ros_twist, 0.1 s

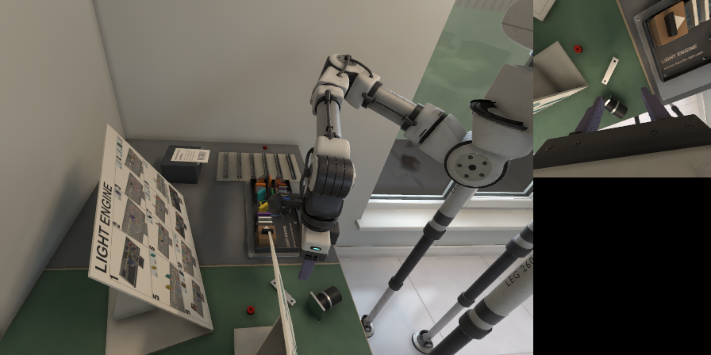R 569 195 904, 1 0 -100, 4 -100 0, 64. Base. Camera 636 575 1389, 8 -80 -60, -98 -17 10

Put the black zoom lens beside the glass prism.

twist: {linear: {x: -0.114, y: 0.119, z: -0.010}, angular: {x: -0.01, y: -0.02, z: 1.66}}
gripper: {position: 0.064}
cmd_vel: {linear: {x: 0.000, y: 0.000}, angular: {z: 0.00}}
